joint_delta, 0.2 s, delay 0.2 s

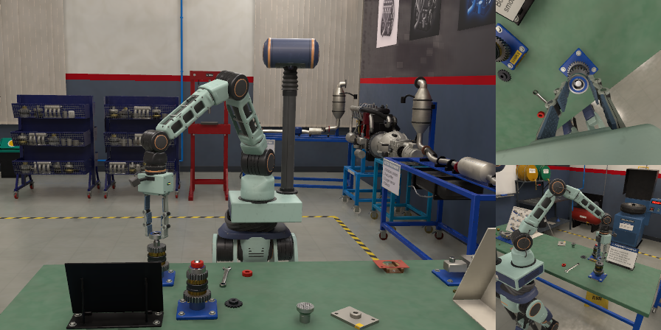R joints 30 31 -19 95 12 56 -24, 401 -359 166, 0 0 -100, -50 -87 0, 46. Torso joints 392. Base. Camera 1978 -226 628, -98 9 -16, 9 100 2

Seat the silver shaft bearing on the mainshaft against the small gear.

R503511504507505481496491 B500500500
